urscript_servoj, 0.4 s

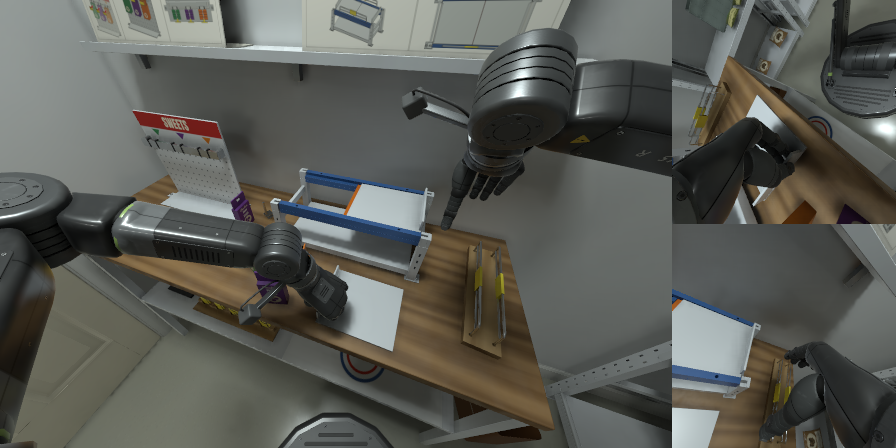R joints 126 46 -92 118 -99 110 -75, 443 -218 272, 0 -1 -100, 77 -64 0, 96, tips 15 -12 123, 21 106 124, 4 106 125, -13 107 122, -28 104 102. L joints 104 31 -111 119 87 -48 -39, 379 32 30, 39 11 -91, 46 83 30, 0, tips 15 -38 125, 21 -55 126, 4 -52 124, -13 -48 122, -28 -50 110. Torso joints 228. Base. Head 0 37. Camera 131 -1 520, 73 0 -68, 0 -100 0
servoj([2.1907, 0.7977, -1.6090, 2.0662, -1.7209, 1.9145, -1.3104]) # right
rq_move(0) # right
set_thumb([0.015, -0.012, 0.123]) # right
set_index([0.021, 0.106, 0.124]) # right
set_middle([0.004, 0.106, 0.125]) # right
set_ring([-0.013, 0.107, 0.122]) # right
set_little([-0.028, 0.104, 0.102]) # right
servoj([1.8124, 0.5453, -1.9306, 2.0832, 1.5141, -0.8330, -0.6844]) # left
rq_move(254) # left
set_thumb([0.015, -0.038, 0.125]) # left
set_index([0.021, -0.055, 0.126]) # left
set_middle([0.004, -0.052, 0.124]) # left
set_ring([-0.013, -0.048, 0.122]) # left
set_little([-0.028, -0.050, 0.110]) # left
set_torso([0.228])
set_base([0.000, 0.000, 0.0000])
set_head([0.0002, 0.6499])

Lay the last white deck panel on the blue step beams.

servoj([2.1888, 0.7978, -1.6101, 2.0670, -1.7221, 1.9132, -1.3094]) # right
servoj([1.8091, 0.4216, -1.9211, 2.0693, 1.4580, -0.8289, -0.5443]) # left
rq_move(255) # left
set_thumb([0.017, -0.057, 0.118]) # left
set_index([0.020, -0.043, 0.122]) # left
set_middle([0.004, -0.050, 0.123]) # left
set_little([-0.028, -0.050, 0.109]) # left
set_base([0.000, 0.000, 0.0003])
set_head([-0.0001, 0.6488])
